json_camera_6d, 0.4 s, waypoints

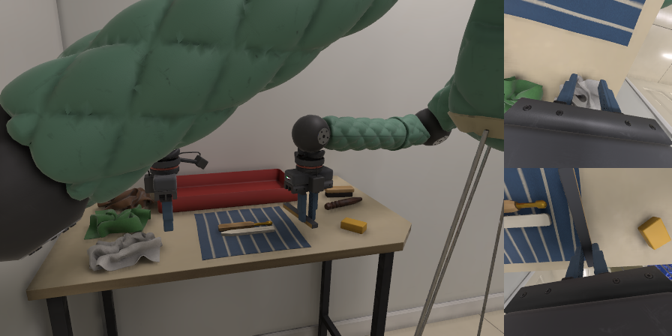R 138 119 882, 0 96 28, 92 -11 37, 17. L -194 124 817, 0 96 28, 22 27 -94, 40. Base. Camera 417, 0 -96 -28
{"right": {"position": [0.138, 0.119, 0.882], "rotation": [-0.385, -0.258, 0.886, 0.923, -0.111, 0.369], "gripper": 0.017}, "left": {"position": [-0.194, 0.124, 0.817], "rotation": [0.976, -0.062, 0.210, 0.219, 0.268, -0.938], "gripper": 0.040}, "base": [0.000, 0.000, 0.000]}

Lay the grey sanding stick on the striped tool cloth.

{"right": {"position": [0.099, 0.117, 0.893], "rotation": [-0.761, -0.183, 0.622, 0.649, -0.212, 0.731], "gripper": 0.000}, "left": {"position": [-0.193, 0.123, 0.817], "rotation": [0.976, -0.063, 0.209, 0.218, 0.269, -0.938], "gripper": 0.040}, "base": [0.000, 0.000, 0.000]}
